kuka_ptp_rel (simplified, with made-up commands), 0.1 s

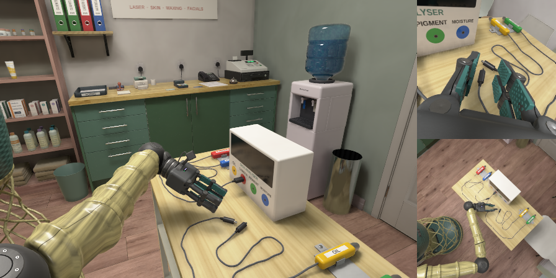R joints 65 24 87 107 3 104 104, 776 -11 75, 82 -36 -44, -41 -91 -1, 35. Torso joints 681. Camera 750 -568 483, 2 93 -37, 100 -3 -3

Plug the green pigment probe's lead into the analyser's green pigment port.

PTP_REL {A1 -0.30, A2 0.00, A3 -0.29, A4 -1.11, A5 -0.33, A6 -1.10, A7 0.28}
